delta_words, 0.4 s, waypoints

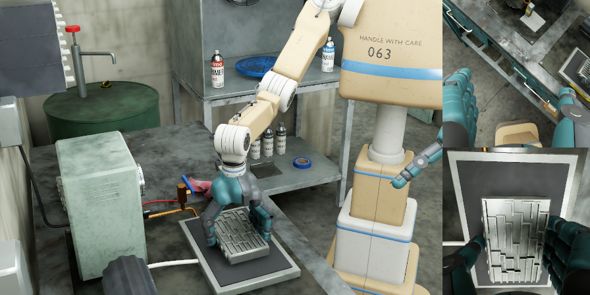R 23 770 1084, 2 100 1, 93 -3 36, 112, tips 0 -71 180, 43 66 184, 14 66 184, -14 66 184, -43 66 184. L 479 589 948, -41 82 -40, -87 -21 45, 156, tips 0 97 180, 43 -93 183, 14 -93 183, -14 -93 183, -43 -93 183. Camera 837, -1 44 90, 100 2 0

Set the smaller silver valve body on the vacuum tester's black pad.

R left 1 down 6 away 1 tipaway 0 close 14t500534499i500485501m500485501r500486500l500486500 L up 1 away 1
